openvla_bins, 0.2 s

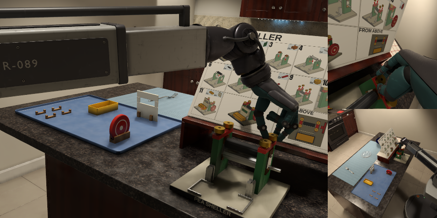R 252 57 699, -8 96 29, 99 10 -8, 14, tips 8 32 121, 24 59 122, 5 64 123, -8 29 70, -16 30 60. Base. Camera 381, 7 -95 -29

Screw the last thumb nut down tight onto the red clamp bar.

128 128 128 124 177 143 0 130 128 128 128 128 128 128 128 128 128 127 125 128 128 127 128 128 128
